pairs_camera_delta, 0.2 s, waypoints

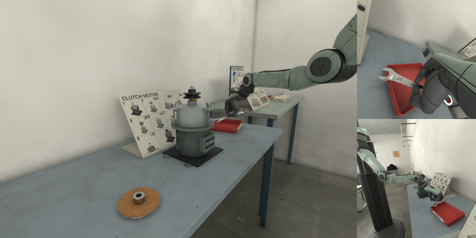R 316 -16 1022, -3 95 31, -23 -31 92, 4, tips 22 37 129, 24 67 131, 8 54 76, -14 52 68. Base. Camera 337, -4 -97 -24

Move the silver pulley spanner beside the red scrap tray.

position x=+0 y=+5 z=+1 rotation rx=+0.3 ry=+0.7 rz=+0.2 grip=-4 thumb thumb_x=+1 thumb_y=+6 thumb_z=-3 index index_x=+1 index_y=-4 index_z=-2 middle middle_x=+0 middle_y=+0 middle_z=+0 ring ring_x=+0 ring_y=+0 ring_z=+0 | base forward=+0 left=+0 turn_left=+0.0
